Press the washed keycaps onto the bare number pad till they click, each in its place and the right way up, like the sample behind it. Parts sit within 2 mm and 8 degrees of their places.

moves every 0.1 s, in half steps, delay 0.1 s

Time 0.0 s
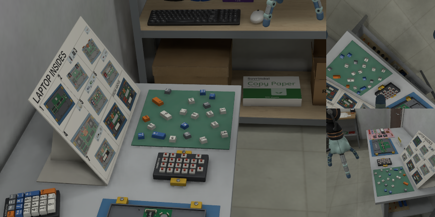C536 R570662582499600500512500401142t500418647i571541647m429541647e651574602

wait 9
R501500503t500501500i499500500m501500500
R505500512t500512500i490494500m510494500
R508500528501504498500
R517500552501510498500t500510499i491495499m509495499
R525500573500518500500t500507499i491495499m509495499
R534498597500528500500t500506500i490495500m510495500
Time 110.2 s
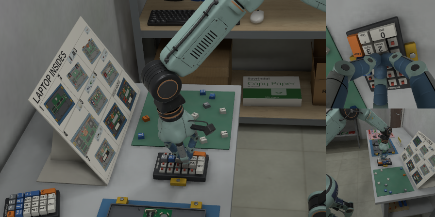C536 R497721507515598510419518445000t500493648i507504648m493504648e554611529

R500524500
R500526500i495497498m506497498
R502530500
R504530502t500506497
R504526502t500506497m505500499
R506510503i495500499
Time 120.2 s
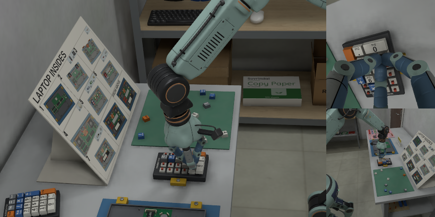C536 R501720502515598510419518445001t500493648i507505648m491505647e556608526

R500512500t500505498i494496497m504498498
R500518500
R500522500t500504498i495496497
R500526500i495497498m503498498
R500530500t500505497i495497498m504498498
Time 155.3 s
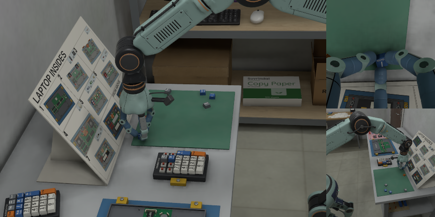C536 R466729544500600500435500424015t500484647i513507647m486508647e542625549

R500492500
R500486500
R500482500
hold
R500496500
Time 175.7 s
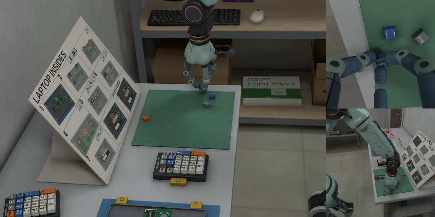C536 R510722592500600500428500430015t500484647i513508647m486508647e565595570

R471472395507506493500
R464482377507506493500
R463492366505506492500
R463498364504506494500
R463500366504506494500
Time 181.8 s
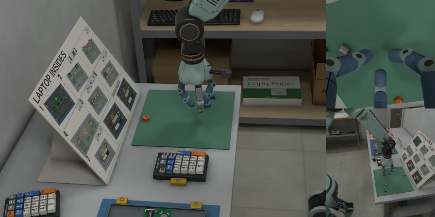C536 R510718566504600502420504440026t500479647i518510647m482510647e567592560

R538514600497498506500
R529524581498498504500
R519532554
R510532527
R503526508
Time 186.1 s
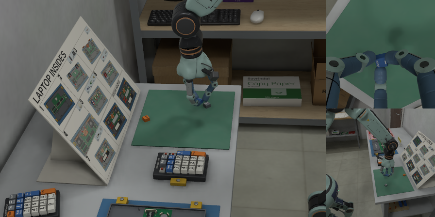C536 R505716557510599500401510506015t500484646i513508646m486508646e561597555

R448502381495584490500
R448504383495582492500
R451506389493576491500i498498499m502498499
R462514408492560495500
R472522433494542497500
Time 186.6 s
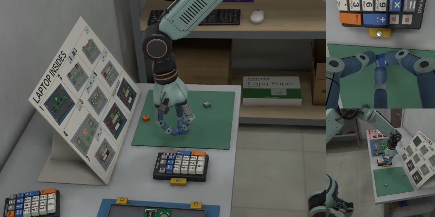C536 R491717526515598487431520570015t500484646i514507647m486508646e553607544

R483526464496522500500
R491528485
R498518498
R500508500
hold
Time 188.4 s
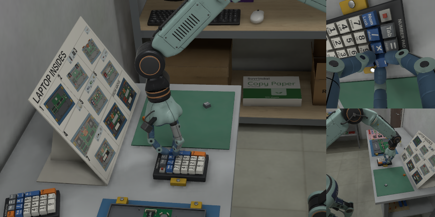C536 R488723519513598483441522578016t500483647i514507646m486508647e550612542

hold
hold
R500500500t500501500m499500500
R500492500t500501500i502501501
R500484500t500505500i498499501m505497500
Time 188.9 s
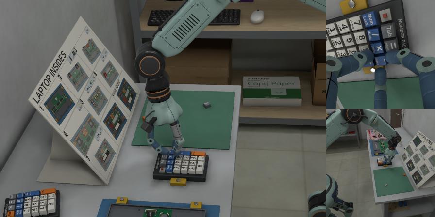C536 R488723519513598483441522578020t500481647i515508646m484509647e550612542

R502484496504502502500t500505500i497499501
R504488494506500504500t500505500i496498500
Rt500505500i495498500m505497500
R500498500502500500500t500505500i495497500m505497500
Rt500505500i495497500m505497500
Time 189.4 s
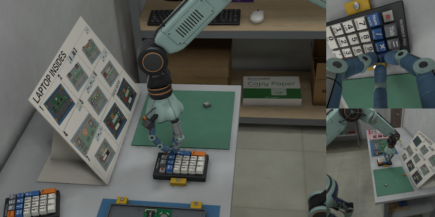C536 R489720518511598485441518579008t500488647i511507647m490506647e552609541

Rt500505500i495497500m505497500
Rt500505500i495497499m504498499
R500506500t500502499i497498498m504498498
R500512500t500504498i495497497m506497497
R500518500
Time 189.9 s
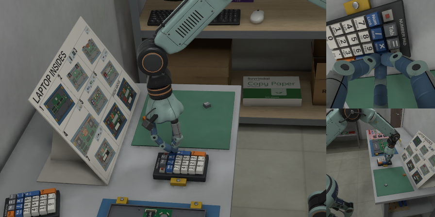C536 R489721518511598486441518579000t500492647i507504647m493504648e551610541

R500522500
R500528500
R500532498
hold
R503526494i495500499m505500499
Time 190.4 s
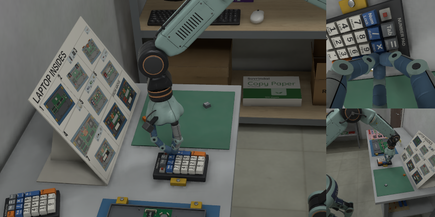C536 R488722519510598486441518579000t500491648i507501646m494501646e551611541

R503510494
R504492498i496500499
R509480513500504500500t500501499i499501500m501501500
R515472535502512502500t500493500i506504500m494504500
R528480569504528502500t500488499i510506499m489507499
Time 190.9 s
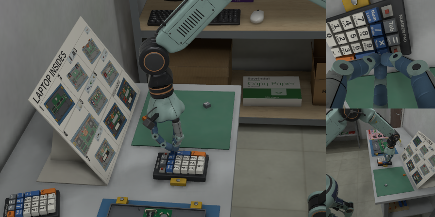C536 R490719522509599486444517581002t500490647i508504647m493504647e554606543

R540490596508544503500t500489500i510506500m489506500
R547496610510554503500t500493500
R549498613512556503500t500497500m496502500
R550500617512560503500
R548502615512558501500
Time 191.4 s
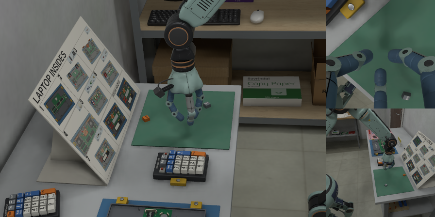C536 R502718551500600491489509599025t500479647i518510647m482510647e564594555

R545506608512554499500
R542512598512550497500
R532524577508538497500
R523534556506524499500
R512534529504512498500
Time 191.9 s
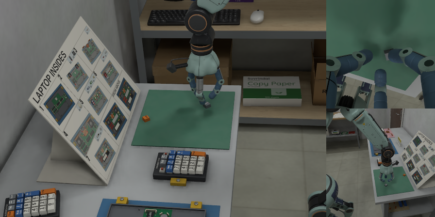C536 R512723575500600499529501596025t500479647i518510647m482510646e566593564

R503526508
R500514500
hold
R500500500
hold
R500502500500498500500
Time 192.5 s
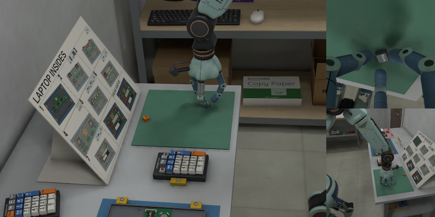C536 R513726576500600500531500595025t500479647i518510647m482510646e564595565

R500508502500494500500
R500514502500490500500
R500516502
R500512500
hold
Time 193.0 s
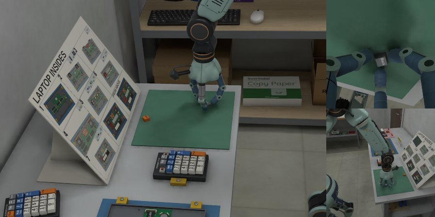C536 R513729577500600500526500597025t500479647i518510647m482510646e563597566

hold
Rt500505500i495497500m504498500
hold
Rt500505500i495497500m504498500
Rt500505500i495497500m504498500
Rt500503500i497499500m504497500
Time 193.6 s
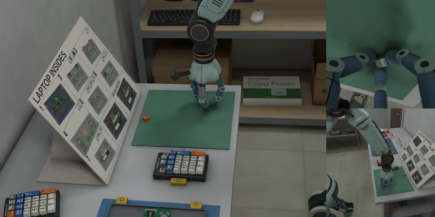C536 R513729576500600500526500597017t500484647i514508647m485509647e563597566

Rt500502499i496498498m503498499
Rt500502498m503498498
hold
hold
R500496500
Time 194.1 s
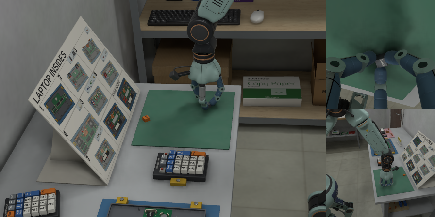C536 R513729576500600500526500597015t500484647i513507647m486508647e563597566

R500492500
R500486500
R500484500
R500488500
hold
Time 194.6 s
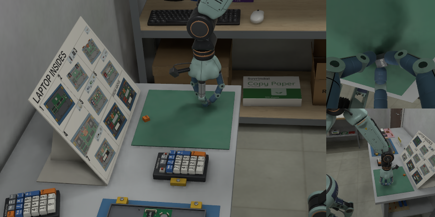C536 R513726576500600500526500597015t500484646i513507647m486508647e564595565

hold
hold
R498486496500498500500
R493472487500494500500
R479464460496482502500
R464462431492468501500
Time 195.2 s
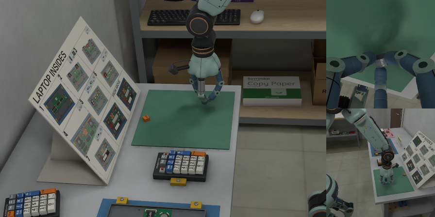C536 R511722574500600500522500597015t500484646i513507647m486508647e566593563

R450472403488456501500
R439484386486448501500
R436494380484446499500
R434498376484444497500
R438502380484446497500
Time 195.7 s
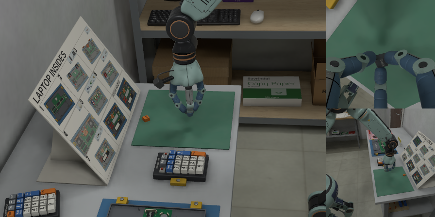C536 R497716545503599489478512597015t500484646i513507647m486508647e559599552

R441506389486450497500
R450514407488460497500i498498498
R462522428492472497500
R479526460496486498500
R491526485498496500500
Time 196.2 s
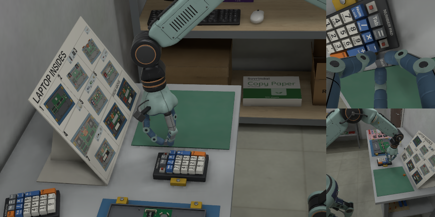C536 R484719520512598483445521581015t500484646i513507646m486508647e549614543

R498518498
hold
R500502500
hold
hold
hold
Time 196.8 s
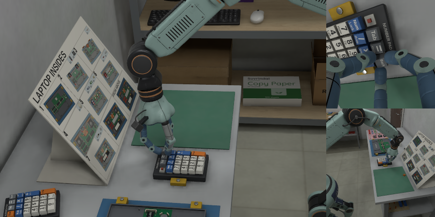C536 R483723519512598482445522580015t500484646i513507646m486508647e548615543

hold
R502500500
Ri498499499m502497498
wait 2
R500502500
R500504500
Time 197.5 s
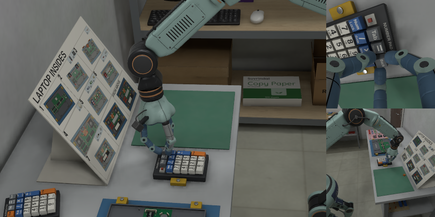C536 R484723519512598482445522580015t500484647i513507646m485508646e548615543

hold
Rt500502499m502499499
Rt500501500i499500500m501500500
Rt500499500i501501500m499500500
Rt500497500i503501500m498501500
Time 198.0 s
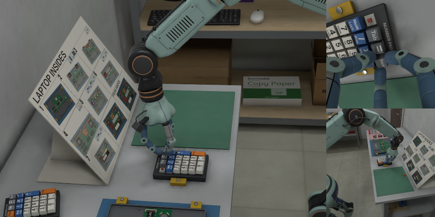C536 R484723519512598482445522580016t500484647i514508647m485508646e548615543

Ri502501500m498501500
hold
Ri501501500
R500492500i501501500
R500482500t500505500i496498500m504498500
R502482498504500502500
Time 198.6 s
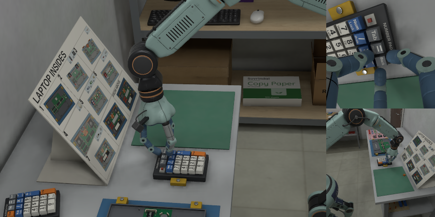C536 R484722519512598482445522580021t500481647i516509646m483509646e548614543

R504490496506500504500t500505500m504498500
R504494496t500505500i495498500m504498500
Rt500505500i496498500m504498500
R500500500t500505500i496498500m504498500
Rt500505500i495497500m505498500
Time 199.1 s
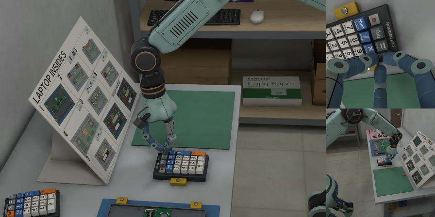C536 R484720519510598485444518581006t500490647i509506647m489506647e550612542

R500502500t500505500m505498500
R500506500t500504500i496497500m505497500
R500512500t500502499i497498499m502499499
R500518500t500504498i494496497m504497497
R500522500t500505498m505497497
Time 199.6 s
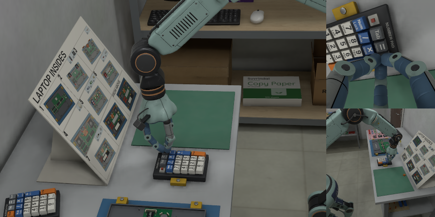C536 R484721519510598485444518581000t500493648i506504648m493504647e549613542

R502526500
R502530500
hold
R504526498t500505497i496500499
R504510496
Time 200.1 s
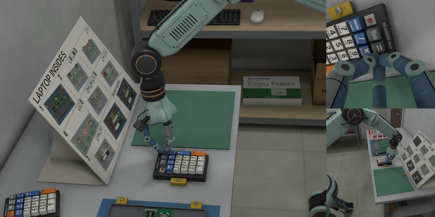C536 R484722519509598485444518581000t500492648i506501646m493502646e549613542

R504490500m504500499
R497478516502504498500t500500498i500502499m500501499
R487472537504512500500t500491499i507505499m494504499
R476480566506532503500t500486500i512508500m490506500
R468492594510552505500t500488500m490506500
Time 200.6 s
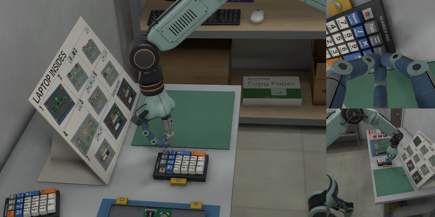C536 R482718524509599486450516585006t500488646i509506646m491505646e550611546

R463500607514564505500m493504501
R460502615516570503500i503501500
R461508609516566501500
R466514597514560501500t500501500
R472524574510544501500
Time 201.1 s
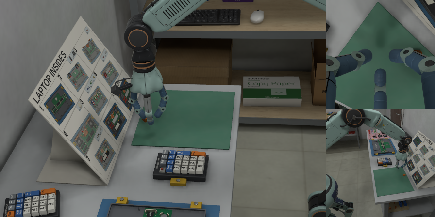C536 R472719554500600496507504600026t500478646i518511647m482510647e547615556

R481534555508528499500
R492534525504512498500
R497526508502504500500
R500514500
hold
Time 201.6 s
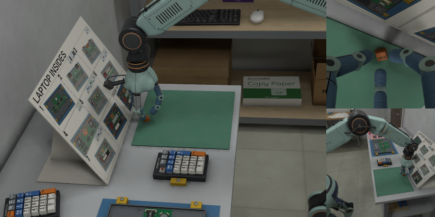C536 R468726564500600500526500597025t500479646i518511647m482510647e544621559

hold
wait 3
R498500498
hold
hold
hold
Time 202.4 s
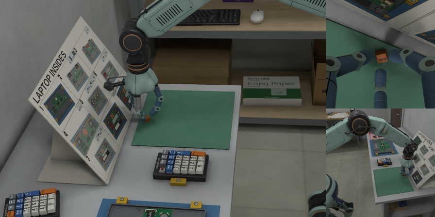C536 R468726563500600500525500597025t500479646i518511647m482510647e544621559

R500508500500502500500
R500514500
R500514502
R500510502
R500506500
hold
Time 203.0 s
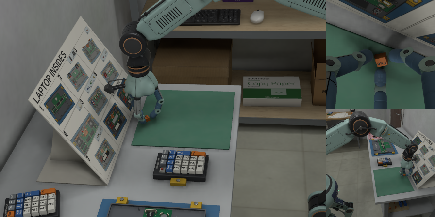C536 R468729564500600500526500597025t500479646i518511647m482510647e543623559

hold
Rt500505500i495497500m505498500
hold
Rt500505500m505497500
Rt500505500i495497500m505497500
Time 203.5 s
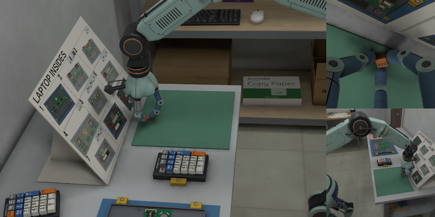C536 R468729564500600500526500597017t500484647i515509647m486509647e543623559

Rt500501500i498499499m501499499
Rt500502499i496498498m503498498
hold
Ri497498498
R500498500i498498499
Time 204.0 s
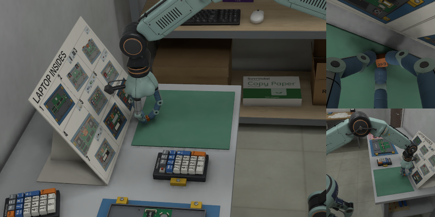C536 R468729564500600500526500597015t500484647i513508647m486508647e543623559

R500494500
R500488500
R500484500
R500486500
R500492500
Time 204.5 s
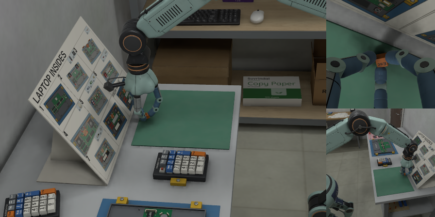C536 R468726564500600500526500597015t500484647i514508647m487508647e544621559

R500498500
hold
hold
R500486496500496500500
R503472486498488500500
R509464465496458502500
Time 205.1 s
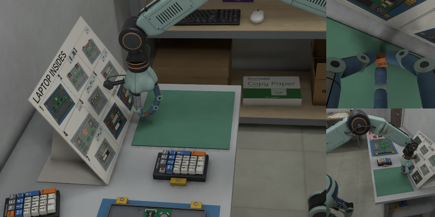C536 R468723562500600500522500597015t500484647i514508647m487508647e545619558

R515466443494428501500
R516472429492410499500
R517482423490402497500
R517490423490400495500
R517494423493400493500
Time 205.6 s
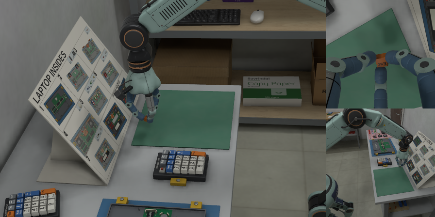C536 R473716544504600494444507583015t500484647i514508647m487508647e547614551

R517498421493400493500
R517500421495400492500
R515500423497400492500
R515502421497400492500
R517502419499398490500
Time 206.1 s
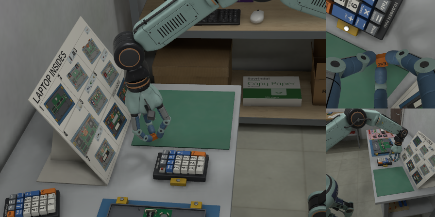C536 R477716522515599500401515503015t500484647i514508647m487508647e546619539

R519504419501402490500
R516512425501416492500
R516522433501432494500
R509526461502462496500
R503524484500486500500
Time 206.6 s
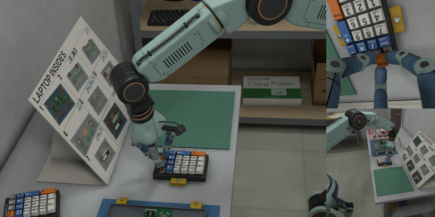C536 R482720505517598514423522440015t500484647i514508647m487508647e546626525

R500518496500496500500
R500508500500500500500
hold
hold
R500504502
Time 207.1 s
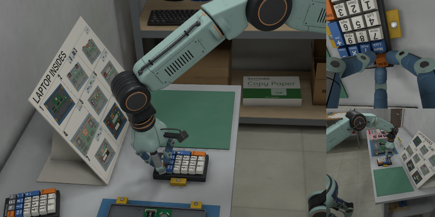C536 R482722504517598514424522439015t500484647i514508647m487508647e545628525

R500506500
hold
Rt500502499i498499499m501499499
Rt500501500i499500500m500499500
Rt500499500i501501500m499501500
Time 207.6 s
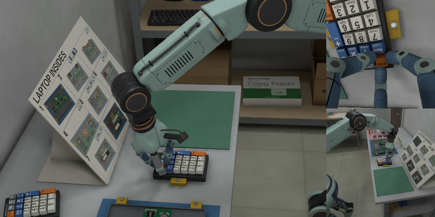C536 R482723504517598514424522439016t500484647i514508647m486508647e545628525

Rt500497500i503501500m497502500
Rt500496500i503501500
Rt500497500
Rt500499500
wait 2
R500492500
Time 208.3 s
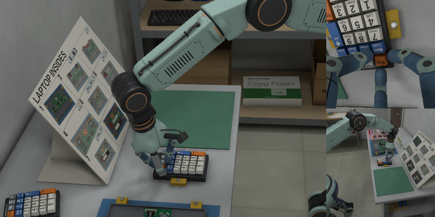C536 R482723504517598514424522439023t500480647i517510647m483510647e545628525

R500484502t500506500i494497500m505497500
R504482502498500504500
R506488503496500506500t500506500
Rt500506499i494496499m505497499
R500498502498500502500t500506500i494497500m505497500
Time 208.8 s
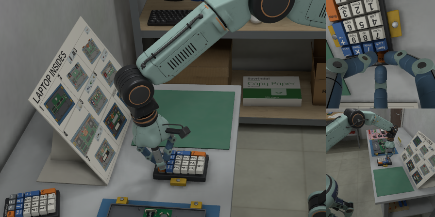C536 R482720505514598512423519439009t500488647i511506647m488507647e547623526

Rt500505500i495497500
R500500500t500505500i495497499m504497500
R500500500500502500500t500505500m505497500
R500504500500520500500t500503499i496497498m503498499
R500506500500536500500t500504498i494496498m504497498
